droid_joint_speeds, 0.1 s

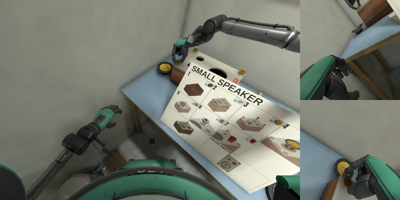R joints 96 43 -99 81 93 -45 -2, 620 -156 155, 0 -1 -100, 77 64 -1, 3, tips 3 33 124, 29 57 125, 7 45 69, -10 42 62, -21 40 56. L joints -32 33 -7 128 14 -22 7, 369 166 -6, 39 -15 -91, -84 35 -41, 46, tips 15 -17 124, 21 -77 125, 4 -77 125, -13 -77 121, -27 -79 109. Torso joints 263. Base. Head 0 50. Camera 122 -10 526, 56 1 -83, 0 -100 -1

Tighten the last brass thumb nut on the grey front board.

[0.00, 0.00, 0.00, 0.01, 0.00, 0.00, 0.00, 1.00, 0.016, 0.000, 0.001, -0.015, 0.012, 0.003, 0.000, 0.000, 0.000, 0.000, 0.000, 0.000, 0.000, 0.000, 0.000, 0.00, 0.00, 0.00, 0.00, 0.00, 0.00, 0.00, 0.52, 0.000, 0.000, 0.000, 0.000, 0.000, 0.000, 0.000, 0.000, 0.000, 0.000, 0.000, 0.000, 0.000, 0.000, 0.000, 0.000, 0.000, 0.000, 0.00, 0.00, 0.00]
